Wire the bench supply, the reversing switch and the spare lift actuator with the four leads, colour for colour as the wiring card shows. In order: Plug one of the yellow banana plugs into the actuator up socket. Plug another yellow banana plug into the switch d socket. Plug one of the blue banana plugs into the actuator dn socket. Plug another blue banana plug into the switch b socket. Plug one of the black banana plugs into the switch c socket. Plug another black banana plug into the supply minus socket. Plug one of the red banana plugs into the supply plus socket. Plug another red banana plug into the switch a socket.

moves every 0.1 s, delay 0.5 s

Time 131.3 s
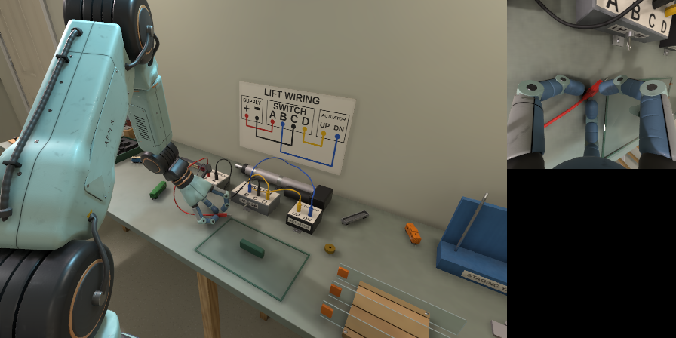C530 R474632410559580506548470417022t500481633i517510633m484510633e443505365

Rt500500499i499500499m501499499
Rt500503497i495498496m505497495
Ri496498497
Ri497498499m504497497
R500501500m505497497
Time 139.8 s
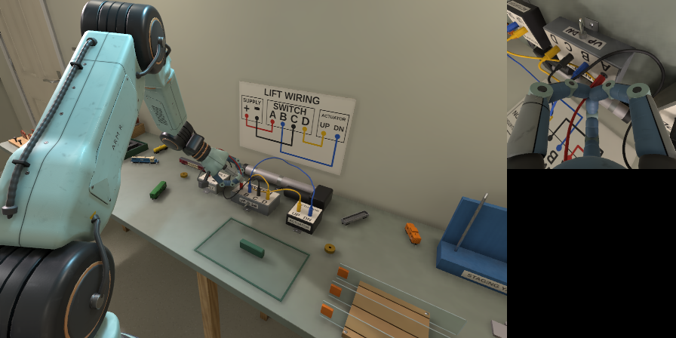C530 R489617434573567512457531585000t500491633i504503630m492506633e446509368

R501501501500500500500
hold
hold
hold
hold
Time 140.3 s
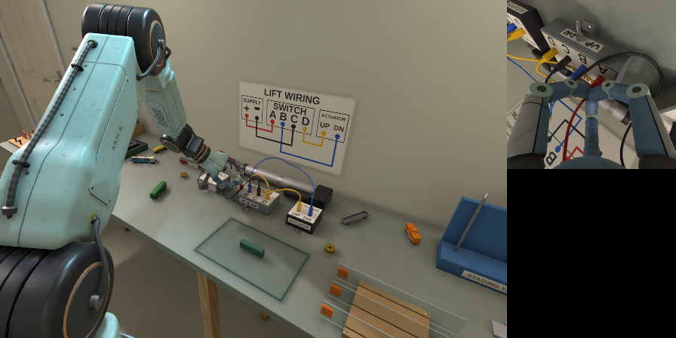C530 R489618434573567512457531585000t500490633i504502629m491505633e446511369

hold
hold
R501501501
R501499501499500500500
R501497501
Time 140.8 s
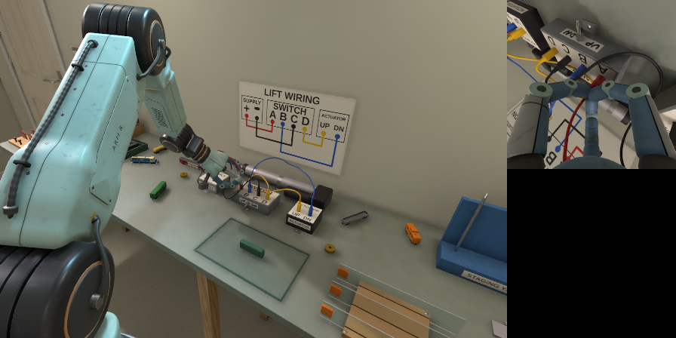C530 R489618434573567512457532585000t500490633i504502630m492505633e446510369

R501496501t500509492i493496493m512492488
R500496500t500498497i504502499m500499495
R496494500t500490500i512507502m491504499
R490491499t500489501i512508503m489505500
R483487498t500491501m491505502
R478485496i505503501m495503501
R474486493t500488500i513507502m488507502
R474489490t500485507i520511513m480511513
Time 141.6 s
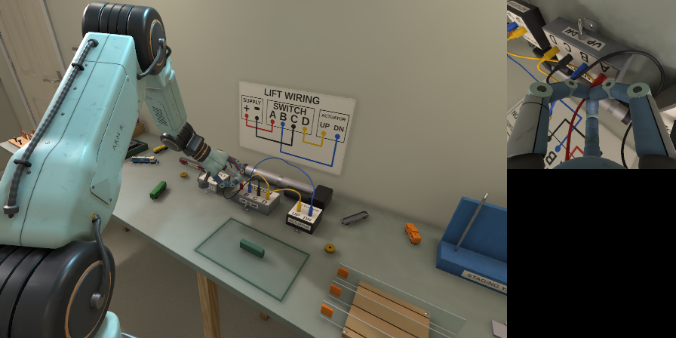C530 R489616434573567511457532585002t500489631i506503629m492505631e446509368

R472489482t500479514i518510513m482510513
R469487474i513508510m487507510
R470485468
R472484465
R474484464
